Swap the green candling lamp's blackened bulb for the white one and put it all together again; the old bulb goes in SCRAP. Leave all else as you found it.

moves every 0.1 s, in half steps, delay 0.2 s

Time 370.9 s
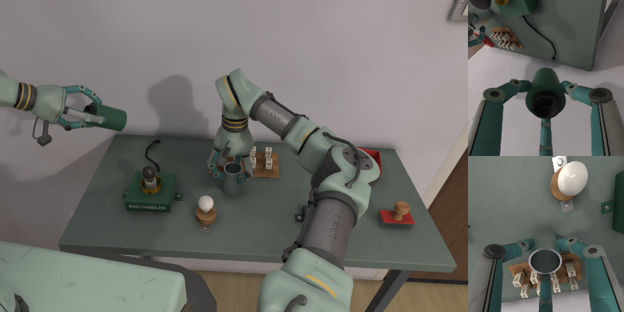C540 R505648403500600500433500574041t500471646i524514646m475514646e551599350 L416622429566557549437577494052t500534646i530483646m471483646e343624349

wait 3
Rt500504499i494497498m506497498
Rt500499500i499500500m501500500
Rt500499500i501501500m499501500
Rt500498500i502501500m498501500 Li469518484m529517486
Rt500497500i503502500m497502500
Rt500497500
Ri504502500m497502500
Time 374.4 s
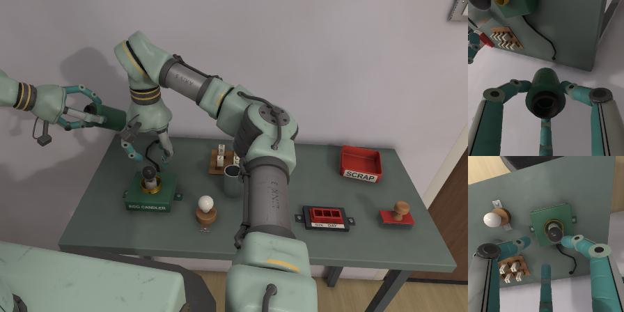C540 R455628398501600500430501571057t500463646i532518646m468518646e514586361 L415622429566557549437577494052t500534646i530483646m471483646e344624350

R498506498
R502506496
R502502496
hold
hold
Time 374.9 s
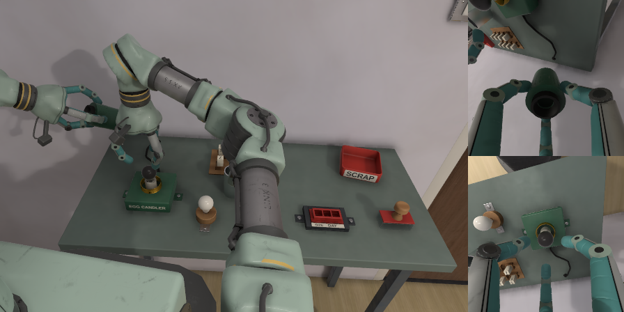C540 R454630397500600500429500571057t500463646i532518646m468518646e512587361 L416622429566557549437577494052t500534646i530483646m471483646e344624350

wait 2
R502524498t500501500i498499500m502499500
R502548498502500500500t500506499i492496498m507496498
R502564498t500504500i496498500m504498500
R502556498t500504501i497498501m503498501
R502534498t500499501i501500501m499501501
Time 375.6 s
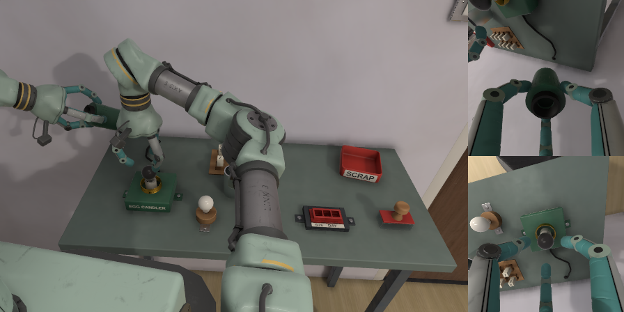C540 R453636397500600500429500571048t500467646i527516645m473516645e512592361 L416623429566557549437577494052t500534646i530483646m471483646e344624350

R502516498t500506499i492495498m508496498
Rt500502500i499499500m501499500
Rt500505499i495497499m505497499
Rt500502501i499500501m500499501
Rt500509501i497499501m507496501 Li470519484
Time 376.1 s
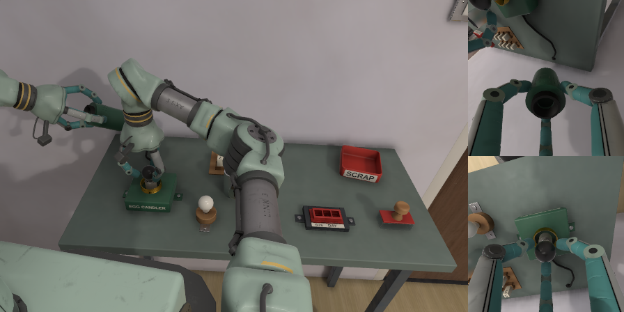C540 R454641398500600500429500571038t500472646i523513646m477513646e512596361 L416622429566557549437577494052t500534646i530483646m471483646e344624350

Rt500504501i497499501m502499501
Rt500500499i496498500m504498500
Rt500499499i496497500m500500499
Rt500509497i494496497m508495497
Rt500516495i487492493m515491493
Ri487492493m515491493
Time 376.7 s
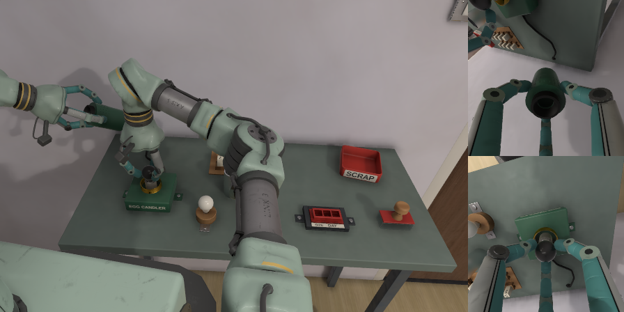C540 R454641398500600500429500571031t500475647i520511647m480512646e512596361 L416623429566557549437577494052t500534646i530483646m471483646e344624350

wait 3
R502496496500454500500
R502496496500410500500
R502496496500372500500t500514494i487491493m516491492
R502496496500364500500t500513495i488491494m515491493
R502496496500362500500
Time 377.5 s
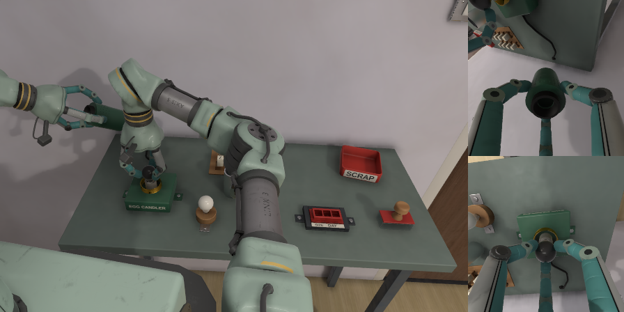C540 R454641398500600500411500546029t500477647i519512646m480511646e513593361 L416623430566557549437577494052t500534646i530483646m471483646e344624350

R502496496500362500500t500514495i487491493m516490493
R502496496500362500500t500515494i485490492m517489491
R502496496500364500500t500517492i483488490m519488489e496478500
R502496496500364500500t500518492i482488489m520487488
R502498496500364500500
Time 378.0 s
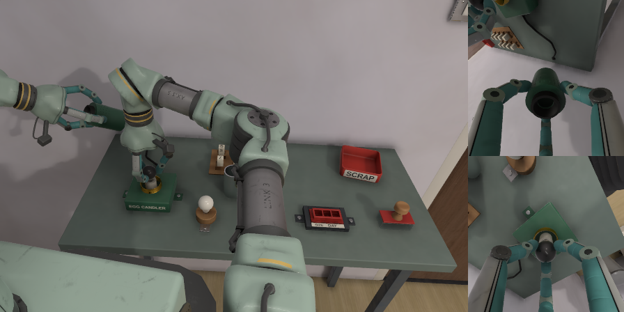C540 R454641398500600500419500441029t500477647i519512646m481511646e514586361 L416623429566557549437577494052t500534646i530483646m471483646e344624350

R504496496500362500500
R504496496502362500500
R504496498500362500500
R504496498500362500500
R502496498500362498500
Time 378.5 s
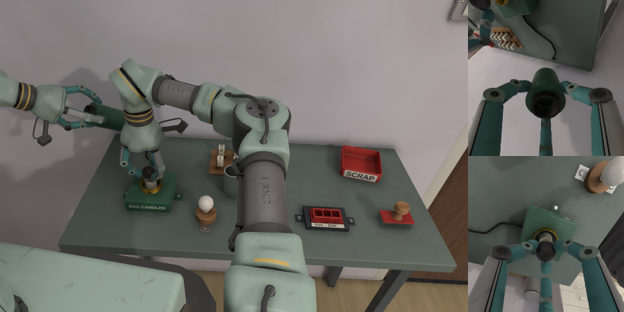C540 R454641398500600500508500400029t500477647i519511646m481511646e515580361 L416623430566557549437577494052t500534646i530483646m471483646e344624350

R502496498502362500500e494488500
R502496498502362500500
R502496498500364500500
R502496498500364498500
R502496498500364498500
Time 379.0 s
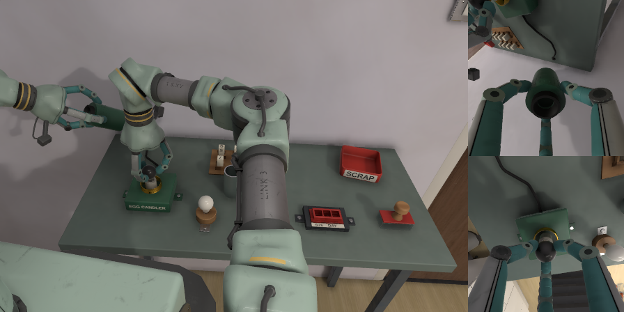C540 R454640398500600500584500445029t500477647i519511646m481511646e514576360 L416622429566557549437577494052t500534646i530483646m471483646e344623349

R502496498500362500500
R502496498500362500500
R502496498500362500500
R502496498502362500500
R500496498502362500500e494498500
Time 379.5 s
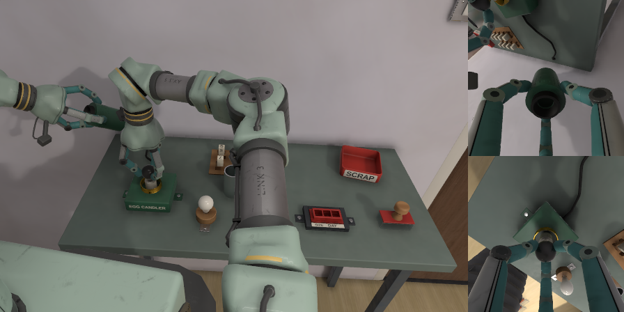C540 R454640398500600500591500542029t500477647i519511646m481511646e513572360 L416623429566557549437577494052t500534646i530483646m471483646e344623349

R500496498500362500500
R500496498500362500500
R500496498500370500500t500513495i486491493m515490493
R502496496502406500500t500505498i495497498m505496498
R502498496500448500500t500499500i501500500m499500500
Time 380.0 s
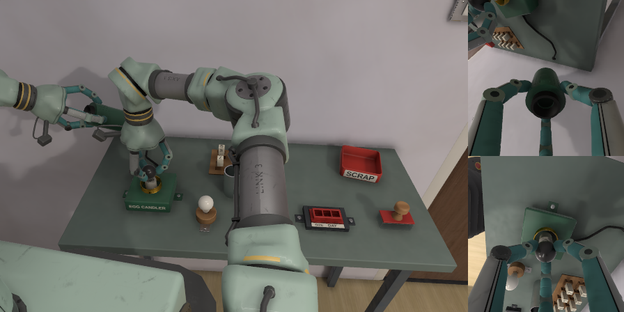C540 R454640398500600500512500599029t500477647i519511646m481511646e512570359 L416622429566557549437577494052t500534646i530483646m471483646e344623350

R502498496t500498500i502501500m499501500
R502498498500506500500t500497500i503501500m498502500
R502498496500546500500t500496500i503502500m497502500
R502498496500590500500t500496500i504502500m496503500
R502498496500622500500m497502500
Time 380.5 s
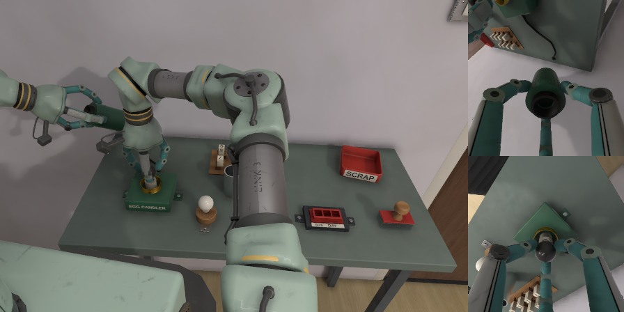C540 R454640398500600500482500598035t500474647i522513646m478513647e512570359 L416623430566557549437577494052t500534646i530483646m471483646e344623349

R502498498500634500500m498501500
R502496498502636502500
R502496496502636502500i501500500e504522504
R504496496502636500500
R502498496500636500500
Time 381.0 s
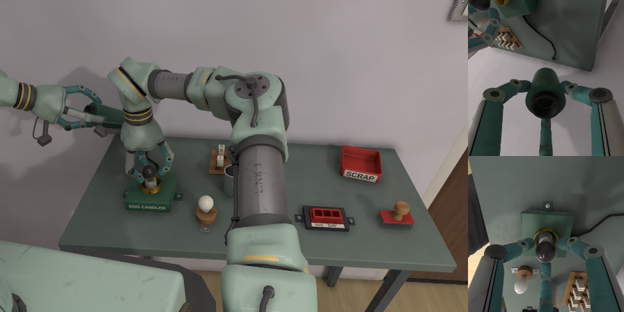C540 R454640398500600501572500569043t500470647i525515646m474515647e513572360 L416623429566557549437577494052t500534646i530483646m471483646e344623349

R502498498500636500500
R500498496500636502500
R502498496500634502500
R502496496500634502500t500500499
R502496498500634500500
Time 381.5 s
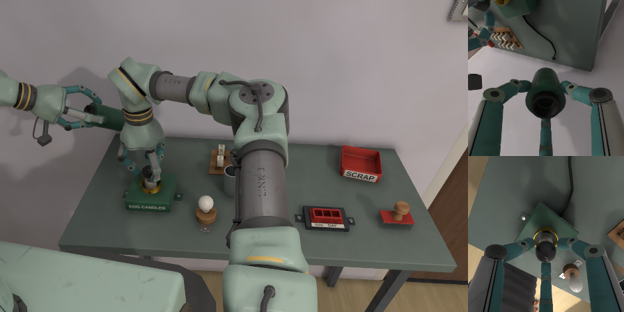C540 R454640398500600500599500486043t500470647i526515646m474515647e514575360 L416622429566557549437577494052t500534646i530483646m471483646e344624350

R502498498500636500500e496526504
R500498496500636500500
R500498496500636500500
R502498496500636500500
R502498498500636500500
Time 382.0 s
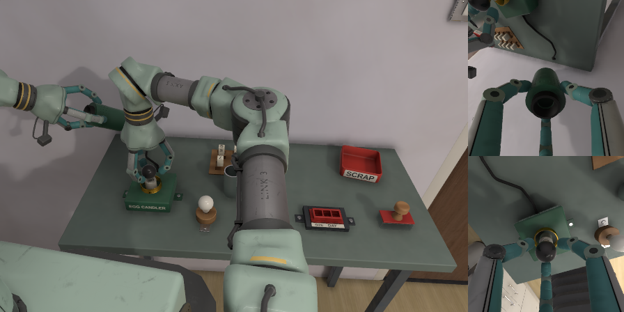C540 R454640398500600500542500409043t500470646i526515646m474515647e514579361 L416622429566557549437577494052t500534646i530483646m471483646e344623349

R502496498502636500500 L502496496
R502498498502636500500
R502496496500634500500e494528502
R502498496500634502500
R502498496500634502500
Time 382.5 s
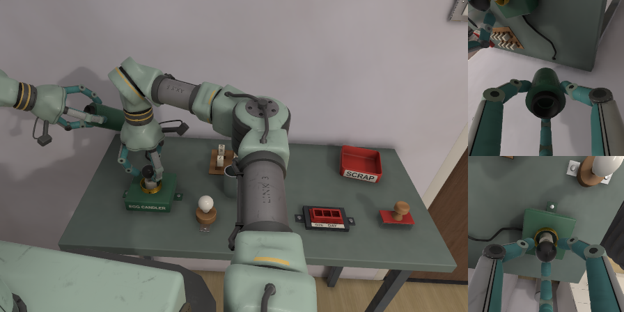C540 R454640398500600501446501416043t500470646i526515646m474515647e514583361 L416622429566557549437577494052t500534646i530483646m471483646e344624349

R500496498500636502500
R500496498500636500500
R500498498500636500500
R502498496500636500500e490534500 Le504502500
R502498496500630502500t500503500i497498500m504498500
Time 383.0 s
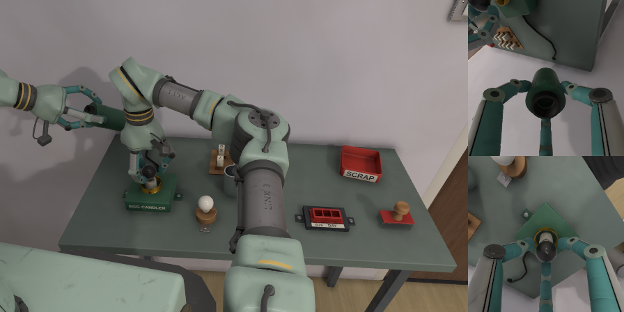C540 R454640398500600500400500510043t500470646i526515646m474515647e514589361 L416622429566557549437577494052t500534646i530483646m471483646e344624350

R502496496500600502500t500510500i491495500m505497500
R502498498500564500500i494497500
R502498498500530500500t500504500i496498500m505497500
Rt500503499i496498499m504498499
Rt500509496i488493494m511493495
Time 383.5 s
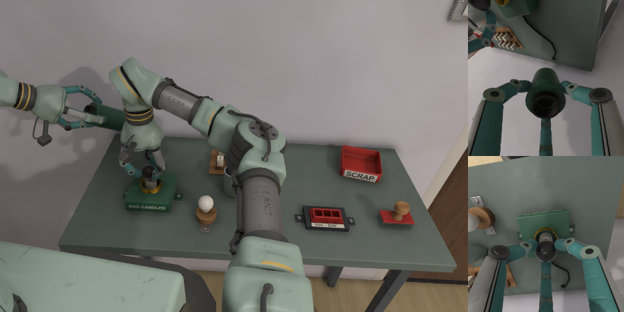C540 R454640398500600500428500570033t500476647i521512647m479513647e513594361 L416622429566557549437577494052t500534646i530483646m471483646e344624350

Rt500515493i481489490m517490490
Rt500512495i484491493m514492493
R502498498502492500500t500513494i484491492m514492493
R502498498502456500500t500514494i482490491m515491492
R502496498500412500500t500512495i485492493m512492494
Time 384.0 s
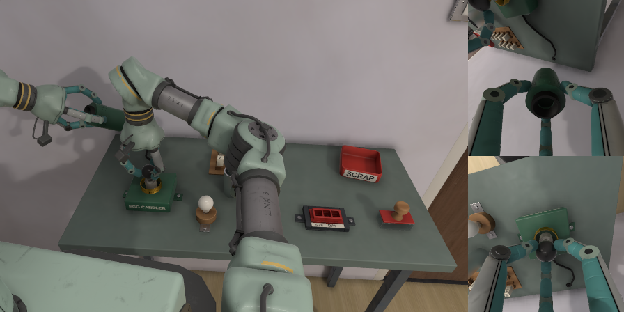C540 R454640398500600500429500570030t500477646i520511646m480512646e513594361 L416622429566557549437577494052t500534646i530483646m471483646e344624350

R502496498500378500500t500513495i483491492m514491493
R502496498500366498500t500512495i484491492
R502496498502362500500t500514494i482490491m516491492
R502496498502362500500t500516493i480489490m517489491e500478500
R502498496500362500500i479488489m518489490
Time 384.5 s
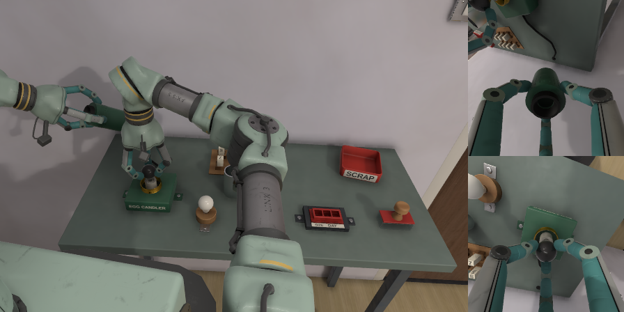C540 R454640398500600500400500508030t500477646i520511646m480512646e514588361 L416622429566557549437577494052t500534646i530483646m471483646e344624350

R502496496500362500500
R502496496500362498500
R500496498500362500500
R502496498500364500500
R502498496500364500500
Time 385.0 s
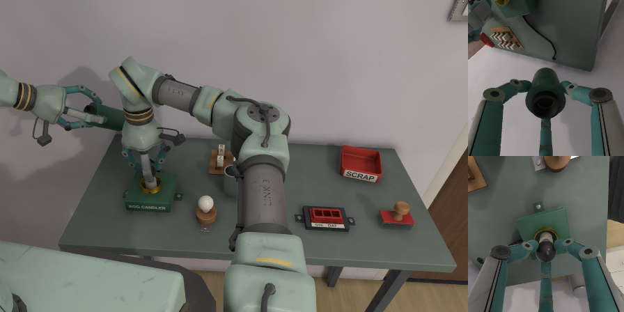C540 R454640398500600500449500414029t500478646i520511646m480512646e514583361 L416623429566557549437577494052t500534646i530483646m471483646e344624350

R502498496502364500500
R502498496502362500500e494486500
R502496496500362500500 Li469519483m528517487
R502498496500362500500
R502496496500362500500
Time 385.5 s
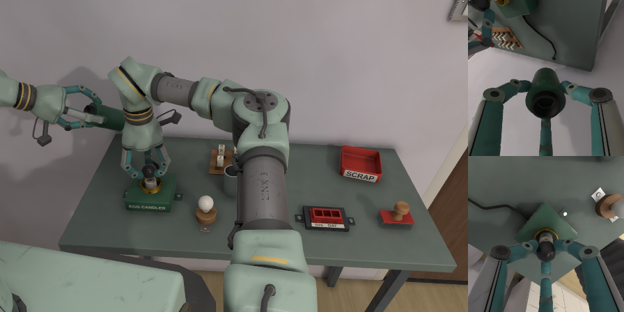C540 R454640398500600500537500407029t500478646i520511646m480511646e514578360 L416622429566557549437577494052t500534646i530483646m471483646e344624350

R502496496500362500500
R502498496500362500500
R502498498500362500500
R502496496500362500500
R502496496500362500500e492494500
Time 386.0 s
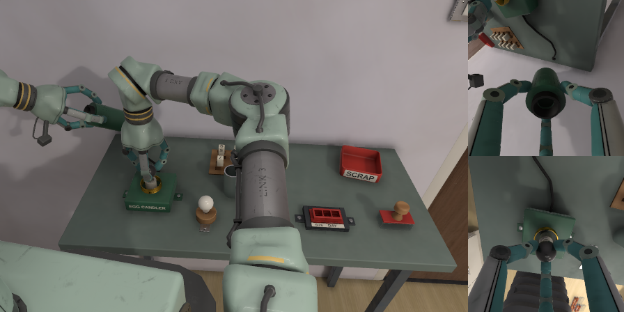C540 R454640398500600500600500493029t500478646i520511646m480511646e514574360 L416622429566557549437577494052t500534646i530483646m471483646e344624350

R502498496500364500500
R502498498500364500500
R502498498502362500500
R502496498502362500500
R502496496500362500500
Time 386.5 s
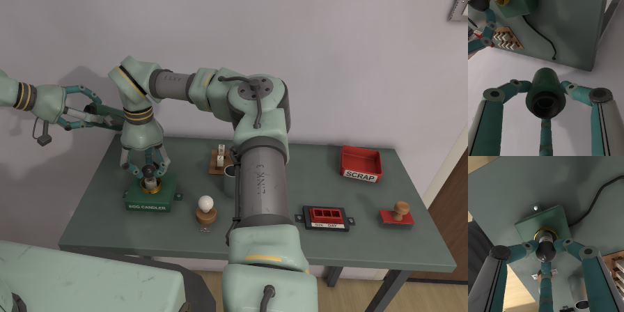C540 R454640398500600500559500581029t500478646i520511646m480512646e513571359 L416622429566557549437577494052t500534646i530483646m471483646e344624349

R502498498500370498500t500512494i485490492m514491493
R502498498500406498500t500504498i495497498m505497498
R502498498500448500500t500499500i500501500m499500500
Rt500498500i501501500m498501500
R502498496500506500500t500497500i502502500m497502500
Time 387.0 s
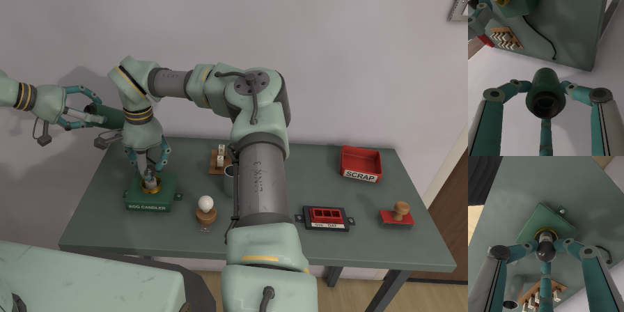C540 R454639398500600500484500599031t500477646i521511646m480512646e512569359 L416622429566557549437577494052t500534646i530483646m471483646e344624349

R502498496500546500500t500496500i503502500m497502500
R502498496502590500500t500496500i504502500m497502500e500518504
R502496498502622500500
R502496498500634500500
R502496498500636502500
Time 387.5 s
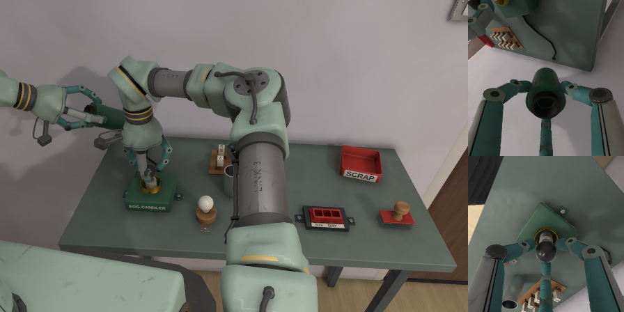C540 R454640398500600500521500598042t500471646i525514647m475514646e513570359 L416623429566557549437577494052t500534646i530483646m471483646e344624350

R502498496500636502500
R502498496502636502500
R502498496500636500500
R502498496500636500500
R502498498500636500500 Li470520483m529516486
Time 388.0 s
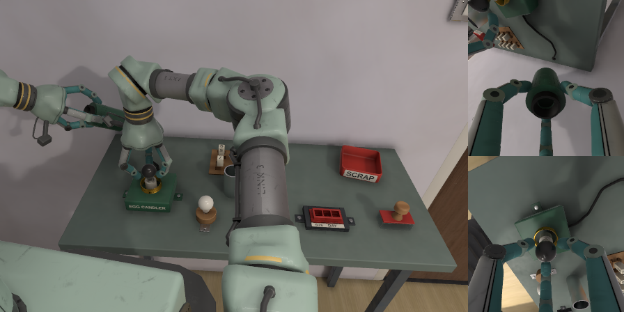C540 R454639398500600500590500544043t500471646i526515647m475514646e514573360 L416622429566557549437577494052t500534646i530483646m471483646e344624350

R500496498500634500500
R502496498500634502500e496524506
R502496496500634502500
R502498496502636500500
R502498496500636500500
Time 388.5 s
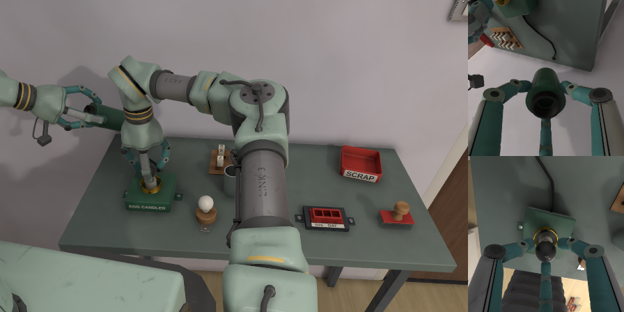C540 R454639398500600500580500441043t500471646i526515647m475514646e514576360 L416622429566557549437577494052t500534646i530483646m471483646e344624350

R500498496500636500500
R500498498500636502500
R502498498500636500500
R502496498500636500500e496528502
R502496498500636500500
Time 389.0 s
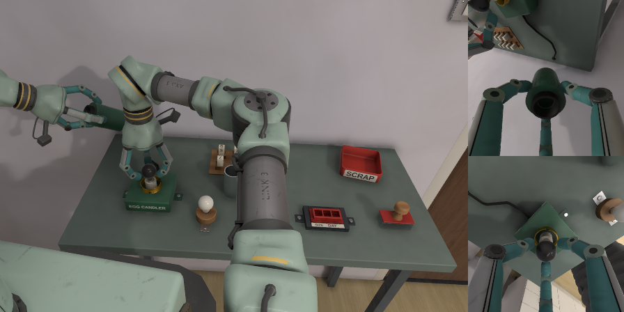C540 R454640398500600500503500400043t500471646i526515647m475514646e514580361 L416622429566557549437577494052t500534646i530483646m471483646e344624350

R500498496500634500500
R502498496500634500500
R502498496500634500500
R502498498500636502500
R502498498500636502500
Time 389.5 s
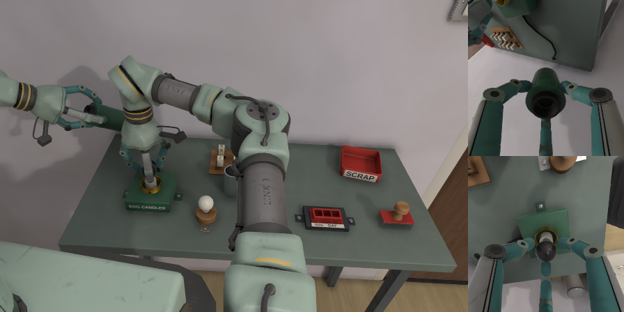C540 R454640398500600500418500443043t500471646i526515647m475514646e514585361 L416622429566557549437577494052t500534646i530483646m471483646e344624350

R502498498500636500500e492534500 Le504502502
R502496498500636500500
R500496496500630500500t500504500i496498500m503498500
R502496496500600500500t500510500m508495500
R502498496500564500500t500504500i496497500m504498500
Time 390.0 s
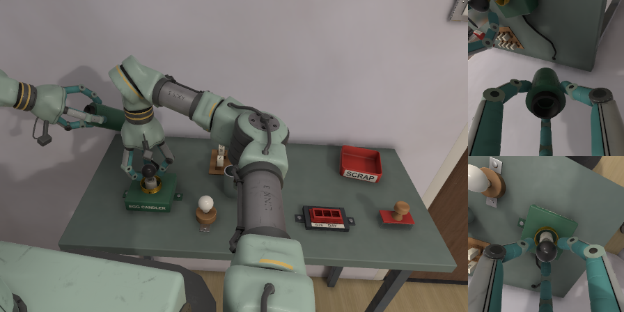C540 R454639398500600500412500548041t500472646i525514647m475514646e513591361 L416622429566557549437577494052t500534646i530483646m471483646e344624350

R502498498500530500500t500502500i495497500m504498500
Rt500499500i498499500m499500500
Rt500507498i493496497m508495497
Rt500513495i487493493m514492493
Rt500513495i486493493m515491493
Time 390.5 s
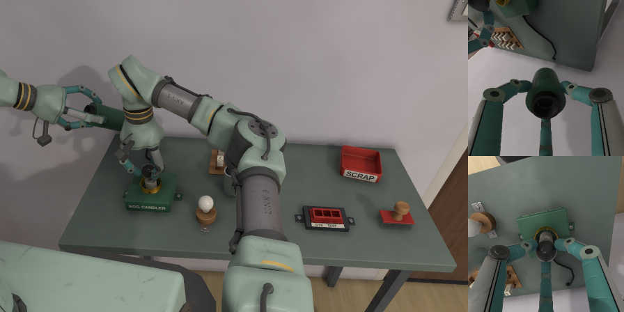C540 R454639398500600500429500571033t500475647i521512647m479512647e513593361 L416622429566557549437577494052t500534646i530483646m471483646e344624350

R502498496502494500500m514492493
R502496496502456500500
R502496498502412500500i488492494
R502496498500376500500
R502496498500364500500t500512495i487491494m515491493
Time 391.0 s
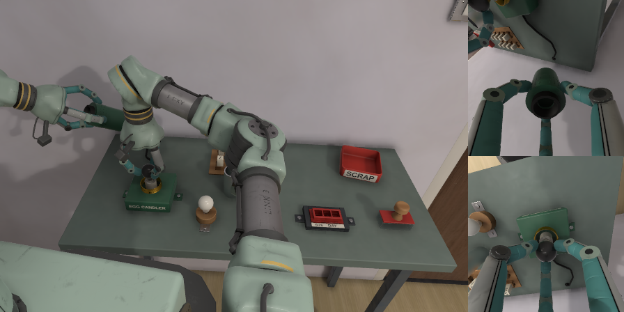C540 R454639398500600500421500562029t500478646i520512646m480511646e514592361 L416622429566557549437577494052t500534646i530483646m471483646e344624350

R502496498500362500500t500514494i485490492m517490491
R502496496500364500500t500516493i483489491m519489490
R502496496500364500500i482489490m520489489e496478500
R502496496500364498500
R502496496500362500500m520488489
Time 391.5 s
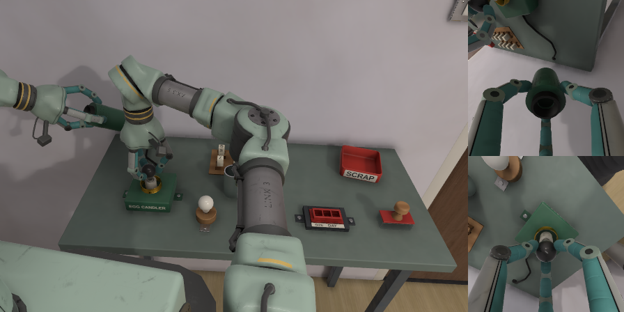C540 R454639398500600500409500459029t500478646i520512646m481511646e514585361 L416622429566557549437577494052t500534646i530483646m471483646e344624350

R502496496500362500500
R502496496500362500500
R502496496500362500500
R502496496502362500500
R502496496500362500500e496488498
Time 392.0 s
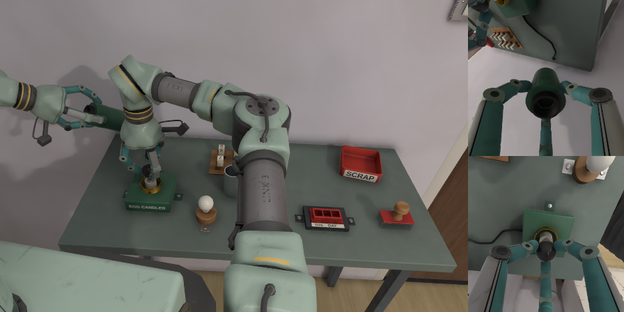C540 R454639398500600500487500401029t500478646i519512646m480511646e514579361 L416622429566557549437577494052t500534646i530483646m471483646e344624350

R502498496500362500500
R502498496500364498500
R502496498500362500500
R502496496502362500500
R502496498500362500500i483488490
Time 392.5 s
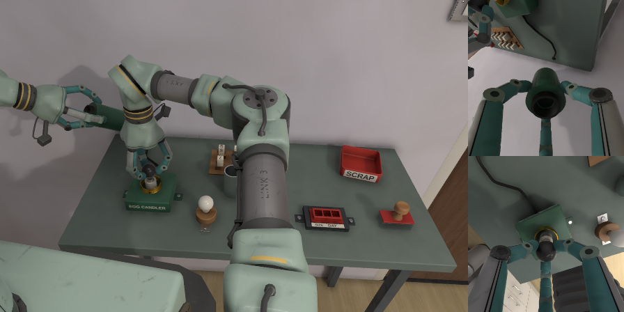C540 R454639398500600500577500437029t500478646i519512646m480511646e514576360 L416622429566557549437577494052t500534646i530483646m471483646e344624350

R502496498502362500500
R502496498500364498500
R502498498500362500500
R502498498500362500500
R502496498500362500500
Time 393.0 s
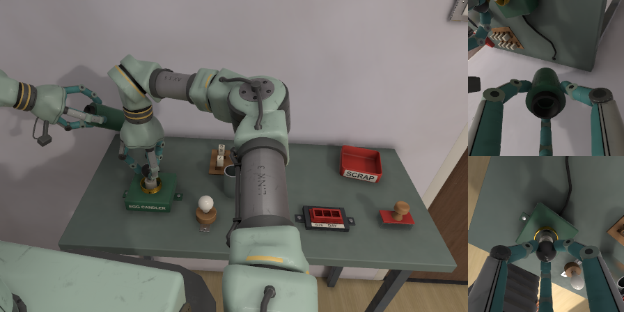C540 R454639398500600500597500523029t500478646i520511646m481511646e513572359 L416622429566557549437577494052t500534646i530483646m471483646e344624350

R502496498502362500500e496498500
R502496498502362500500
R502498498500362500500
R502498498500370500500t500512495i487491494m515491493
R502498498500406500500t500504498i495497498m505497498
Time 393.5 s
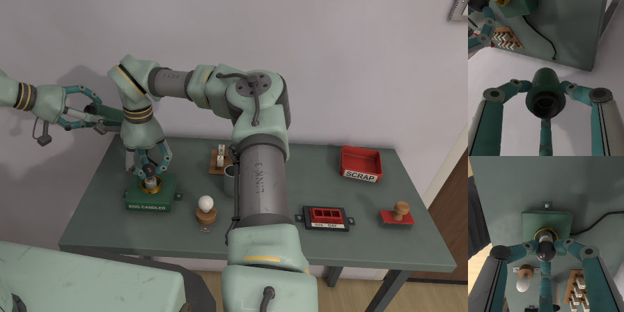C540 R454639398500600500532500595029t500478646i520511646m481511646e513570359 L416622429566557549437577494052t500534646i530483646m471483646e344624350

R502498496502448500500t500499500i501500500m499500500
R502498496500484500500t500498500i502501500m498501500 Li469519484m529517487
R502498496500506500500t500497500i503502500m498502500
R502498498500544500500t500496500i503502500m497502500
R502498496500584500500t500496500i504502500m497502500
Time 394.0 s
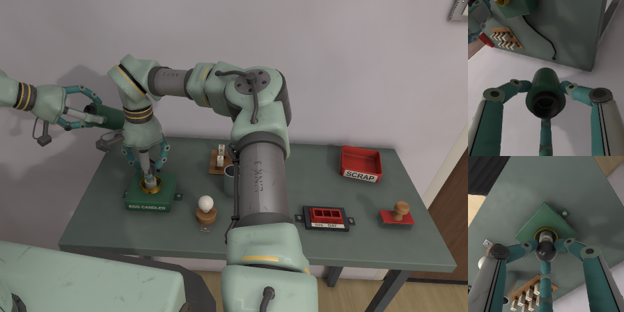C540 R454639398500600500480500598034t500475647i522513646m478512646e512569359 L416622429566557549437577494052t500534646i530483646m471483646e344624349

R502496496500616500500i502501500m497502500
R502496496500626500500
R502496498502628502500
R502498498502626502500e500522506
R502498498500626502500
